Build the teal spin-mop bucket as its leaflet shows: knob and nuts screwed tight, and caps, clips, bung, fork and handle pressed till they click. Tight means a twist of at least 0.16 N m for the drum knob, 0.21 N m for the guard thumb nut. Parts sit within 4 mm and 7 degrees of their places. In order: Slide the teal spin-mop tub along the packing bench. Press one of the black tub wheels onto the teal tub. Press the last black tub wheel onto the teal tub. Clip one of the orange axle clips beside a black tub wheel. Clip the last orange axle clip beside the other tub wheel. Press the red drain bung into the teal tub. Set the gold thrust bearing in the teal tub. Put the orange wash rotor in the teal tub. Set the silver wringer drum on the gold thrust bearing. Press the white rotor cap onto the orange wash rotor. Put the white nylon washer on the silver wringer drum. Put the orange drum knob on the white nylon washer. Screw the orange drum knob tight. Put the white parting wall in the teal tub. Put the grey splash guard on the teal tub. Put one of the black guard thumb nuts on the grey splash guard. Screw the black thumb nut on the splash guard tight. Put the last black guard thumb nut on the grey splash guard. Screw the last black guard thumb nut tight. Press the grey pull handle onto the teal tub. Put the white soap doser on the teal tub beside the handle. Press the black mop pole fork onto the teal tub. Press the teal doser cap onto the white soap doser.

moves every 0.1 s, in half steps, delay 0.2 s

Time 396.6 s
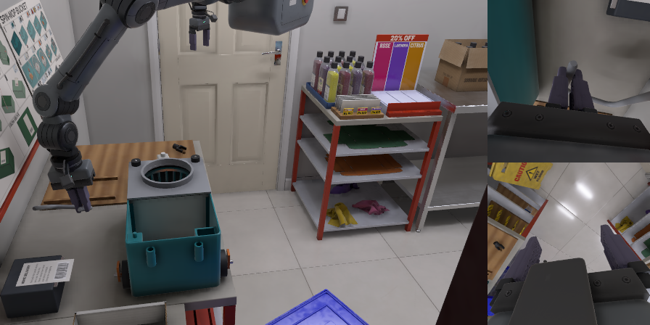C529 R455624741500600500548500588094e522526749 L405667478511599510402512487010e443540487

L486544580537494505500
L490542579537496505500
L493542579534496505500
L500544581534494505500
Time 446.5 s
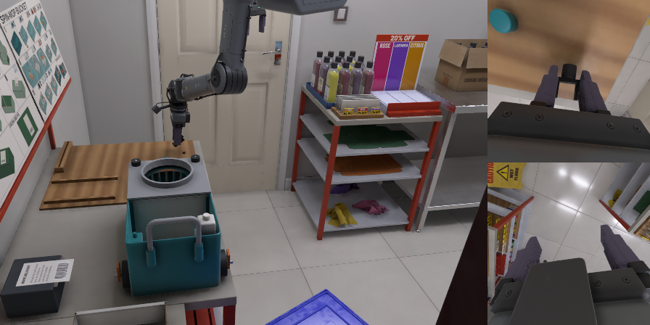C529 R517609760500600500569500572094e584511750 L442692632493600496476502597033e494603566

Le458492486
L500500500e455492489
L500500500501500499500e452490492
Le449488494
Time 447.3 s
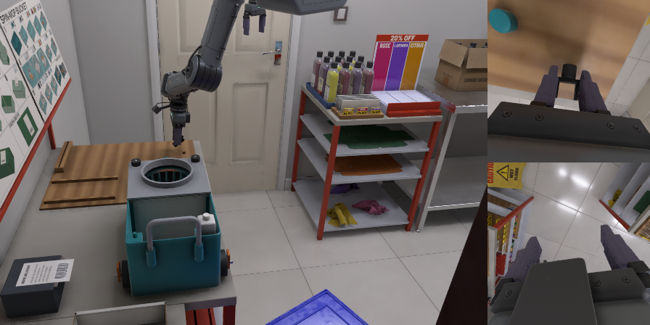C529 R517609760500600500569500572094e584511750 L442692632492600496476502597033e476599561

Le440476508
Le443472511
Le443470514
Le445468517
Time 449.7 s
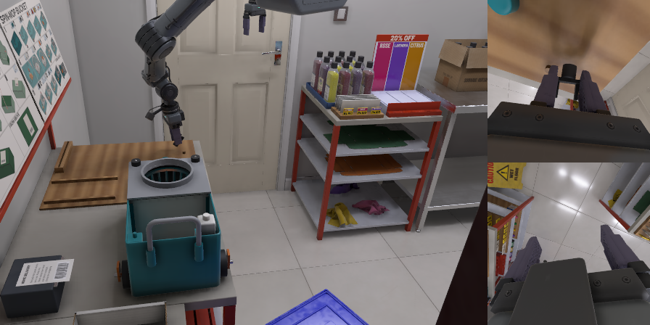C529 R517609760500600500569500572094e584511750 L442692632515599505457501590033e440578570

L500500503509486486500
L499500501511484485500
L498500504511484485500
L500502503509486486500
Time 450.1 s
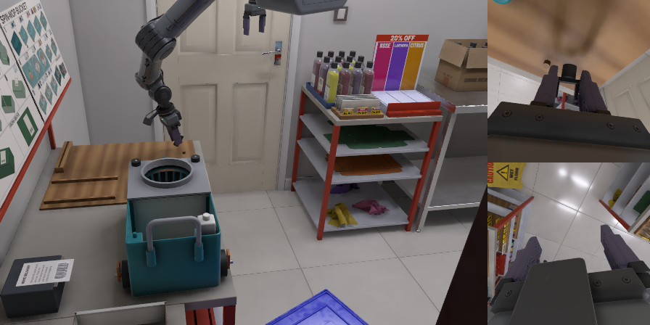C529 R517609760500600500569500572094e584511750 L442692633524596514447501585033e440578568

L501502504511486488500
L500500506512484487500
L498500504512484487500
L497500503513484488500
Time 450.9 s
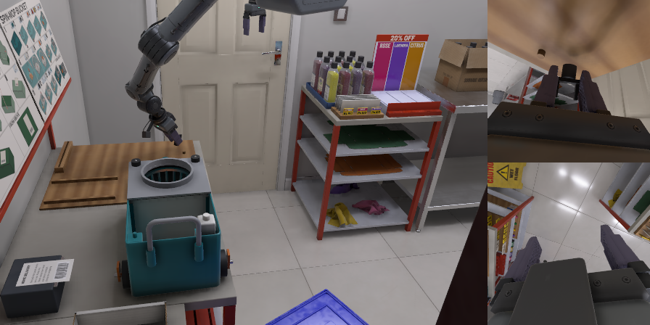C529 R517609760500600500569500572094e584511750 L441692635537585538429500570033e443580563

L498500504513484488500
L497498505513484488500
L497500503513486491500
L497500503510488493500
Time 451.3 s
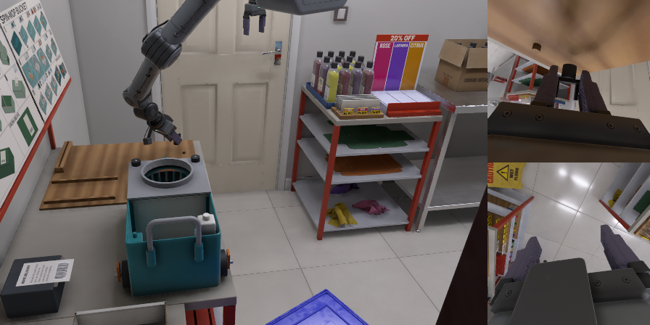C529 R517609760500600500569500572094e584511750 L441692636539576551421500561033e445582562

L499500501504494496500
hold
hold
L500500500500500500500
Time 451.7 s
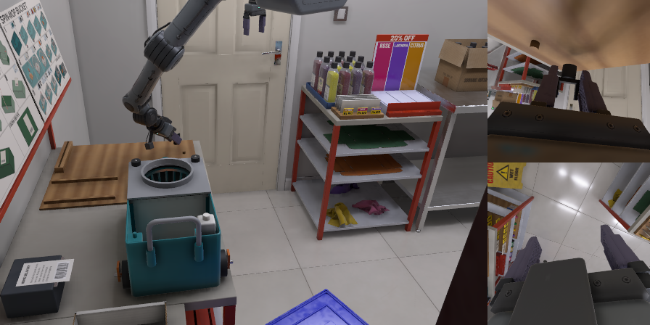C529 R517609760500600500569500572094e584511750 L440692636539571558417500555033e447584561

hold
L500508500
L500516500
L501518501
L503518500
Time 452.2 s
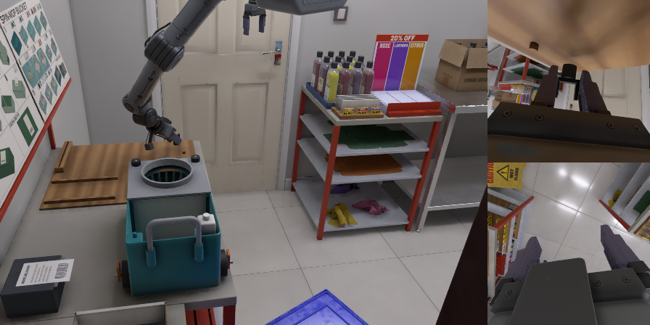C529 R517609760500600500569500572094e584511750 L440693636539571558417500555033e447584562

hold
hold
L499500501
hold
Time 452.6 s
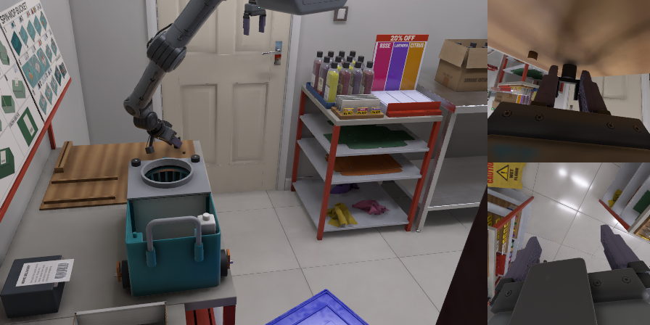C529 R517609760500600500569500572094e584511750 L441696636539571558417500555033e448585566

hold
hold
L500502500
L500506500
L500508500
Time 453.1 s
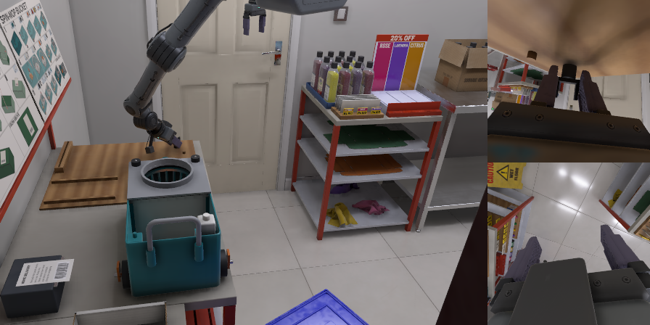C529 R517609760500600500569500572094e584511750 L440696636539571558417500555033e448585566

L500506497
L500504497
hold
L500500500
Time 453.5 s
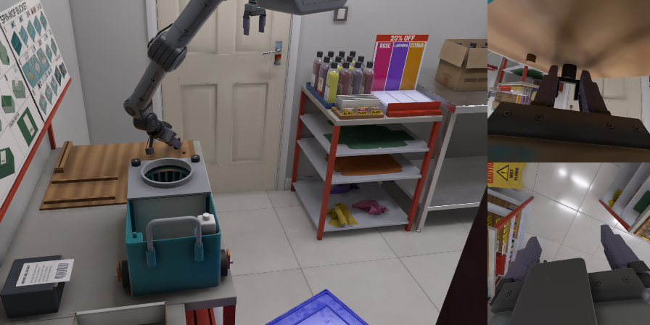C529 R517609760500600500569500572094e584511750 L440697637539571559417500555033e448586567

hold
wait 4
L500500497500500500513
hold
hold
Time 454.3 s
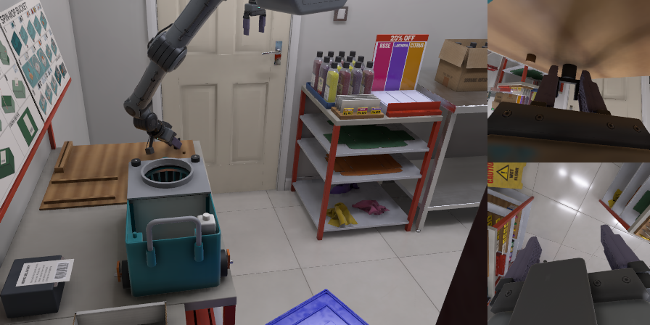C529 R517609760500600500569500572094e584511750 L440697637539571558417500555033e448586567

hold
hold
hold
hold
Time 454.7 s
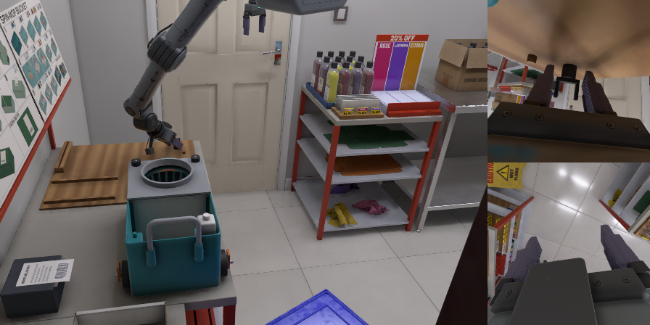C529 R517609760500600500569500572094e584511750 L440697636539571558417500555046e448586567

hold
L501500501494500505500
L500502503485500511500
L500502500479500513500
L500500503478500514500
L501500501476500516500
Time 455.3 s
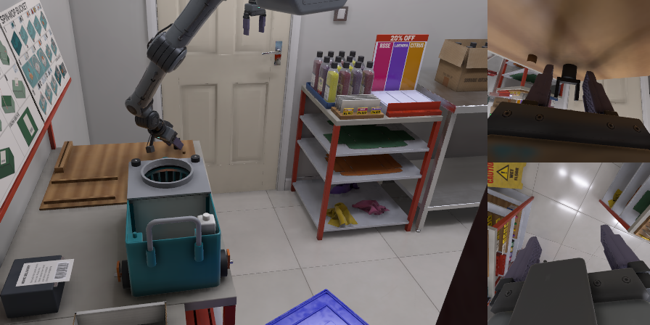C529 R517609760500600500569500572094e584511750 L441698636536576554417500555046e448585564

L501500501476500516500
L501500501478500514500
L500500500478500514500
L500498500476500516500
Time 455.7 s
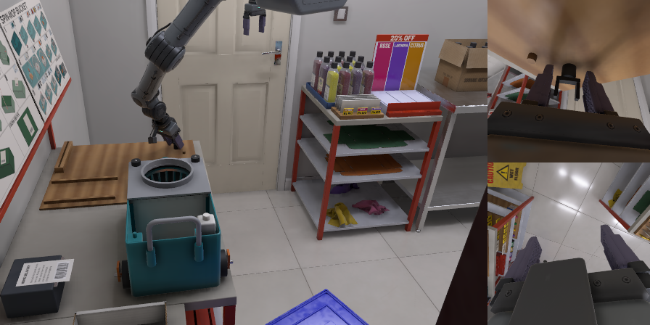C529 R517609760500600500569500572094e584511750 L441698637526588540417499555046e448584562

L501498501476500516500
L501500501476500516500
L501500501475500514500
L500498500477500513500
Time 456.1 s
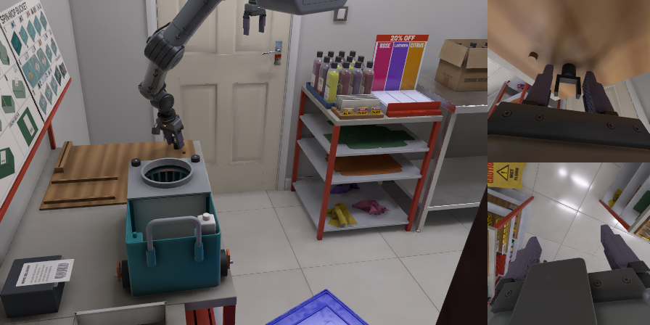C529 R517609760500600500569500572094e584511750 L441697637515596524417499555046e447584564

L499498501478500514500
L500498500482500513500
L501498501487500509500
hold
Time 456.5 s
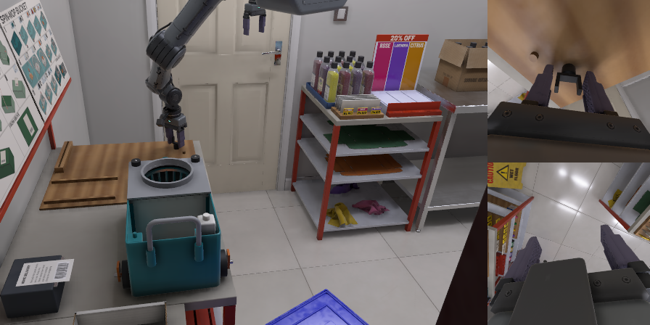C529 R517609760500600500569500572094e584511750 L441697637504600506417499555046e447585570

hold
hold
hold
hold
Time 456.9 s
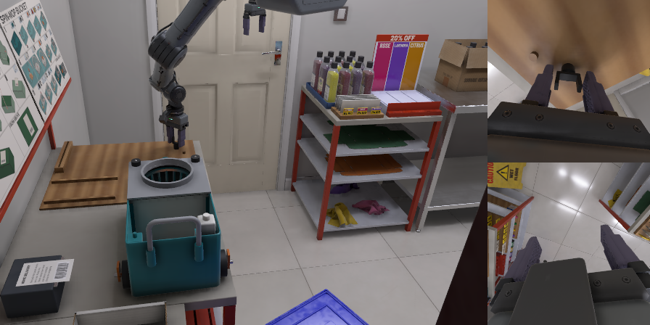C529 R517609760500600500569500572094e584511750 L441697637499600501417499555046e448586573

hold
hold
L501500499
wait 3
L500500500499496499500
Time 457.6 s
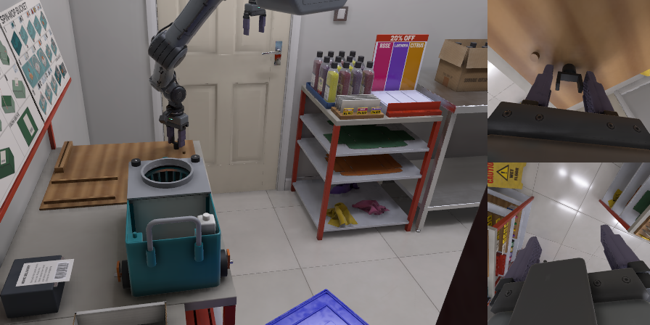C529 R517609760500600500569500572094e584511750 L441697637500600501417499555046e448586573

L499500499497494500475
hold
L497498500500498500500
hold
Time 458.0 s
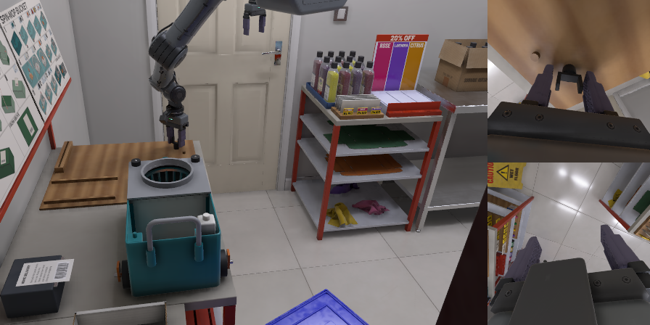C529 R517609760500600500569500572094e584511750 L441697637500600499415500553046e448586573

L500500500
hold
hold
hold
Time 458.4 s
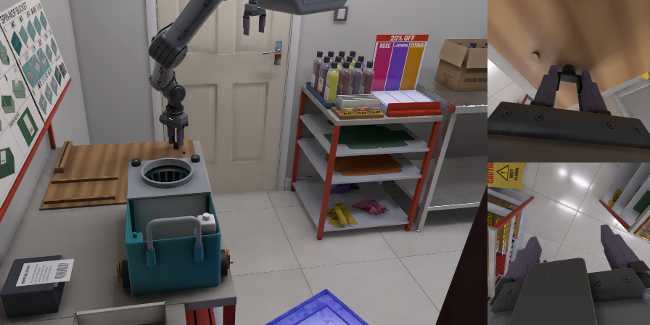C529 R517609760500600500569500572094e584511750 L441697637500600500415500553033e448586573

hold
L500478497
L502458490500502500500
L500454467500504500500
L503460441500508500500
L503462417500510500500
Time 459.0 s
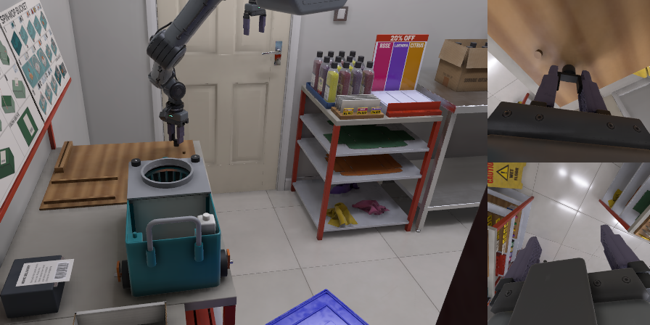C529 R517609760500600500569500572094e584511750 L441692636500600500415500553033e447585570

L504462408500510500500
L504462405499510499500
L505462404499512499500
L504460402500512500500
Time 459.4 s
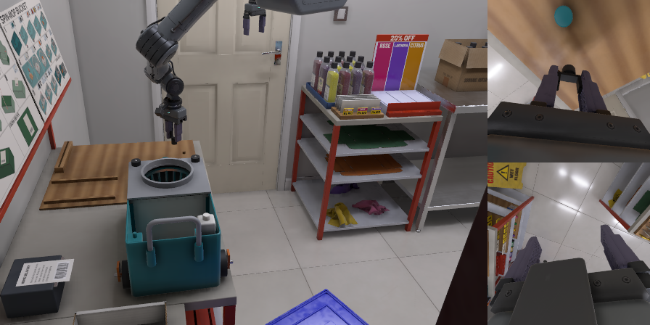C529 R517609760500600500569500572094e584511750 L441683619499600500419499559033e443577553

L504460402500512500500
L504460405501512499500
L504460405501512499500
L504460402500512500500
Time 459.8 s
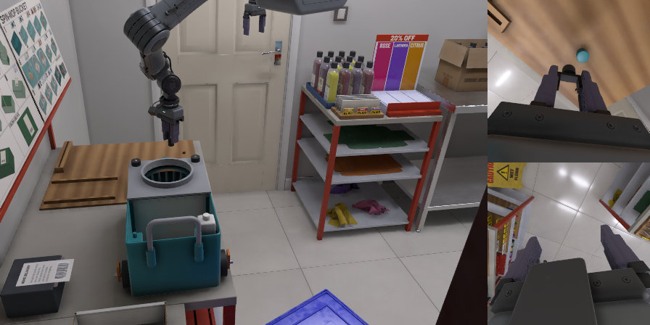C529 R517609760500600500569500572094e584511750 L442674597499600500425500566033e441562534

L504460402500510500500
L503460404499510499500
L503460404499512499500
L505462404500512500500
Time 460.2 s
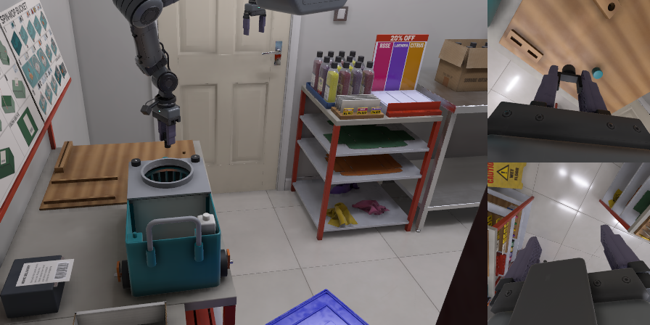C529 R517609760500600500569500572094e584511750 L443665576499600500431499572033e440542522

L505462404500512500500
L504460405500510500500
L502460407500510500500
L504466411500510500500
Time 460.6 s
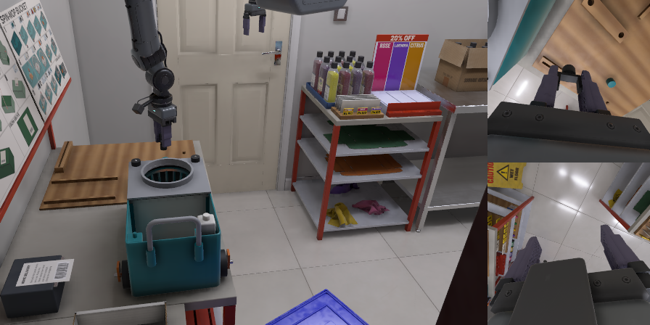C529 R517609760500600500569500572094e584511750 L443656554500600499438500578033e439520518

L503474419500510500500
L503482425500510500500e507466502
L504486424500510500500
L505490412500510500500
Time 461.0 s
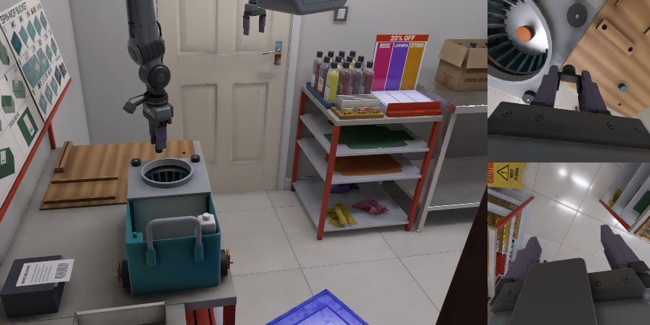C529 R517609760500600500569500572094e584511750 L444648535499600499444500583033e439504519

L504494400500510500500
L503496401500512500500
L505496404500512500500
L504496408500510500500
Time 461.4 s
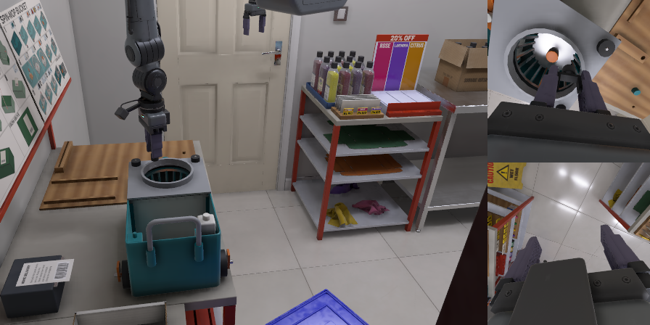C529 R517609760500600500569500572094e584511750 L444646515499600500451500587033e440501519

L504496411500510500500
L502496407499512501500
L506496398499512501500
L506496396500512500500
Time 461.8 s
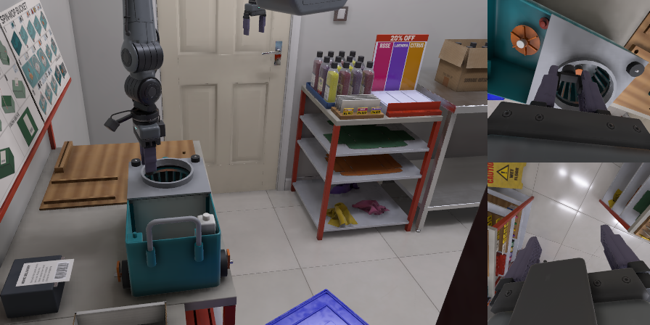C529 R517609760500600500569500572094e584511750 L445645494500600500459500591033e440503519

L504496397500512500500
L503496395499512501500
L503496395499512501500
L504496400500512500500
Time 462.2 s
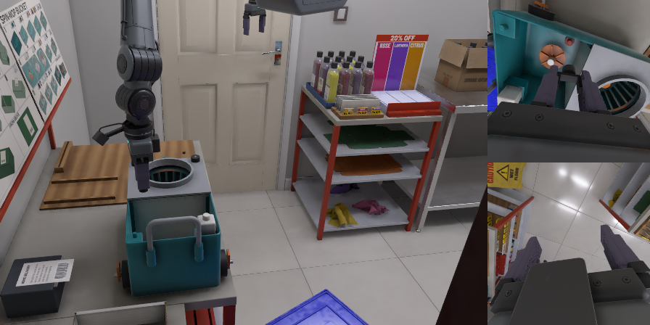C529 R517609760500600500569500572094e584511750 L446644471500600500468500595033e442512515

L504498408500510500500
L502502431499508501500
L501506456500506503500
L498504477
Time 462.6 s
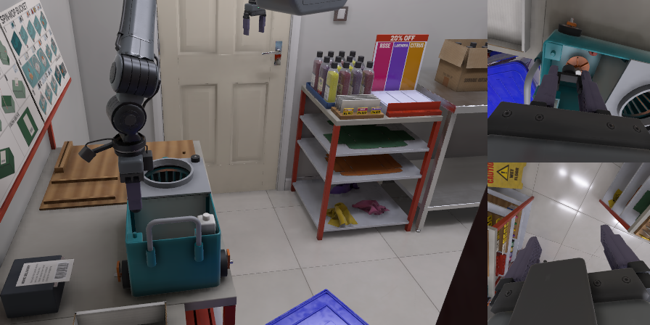C529 R517609760500600500569500572094e584511750 L446643449500600500476500597033e448530510

hold
hold
L497500500
L499504499
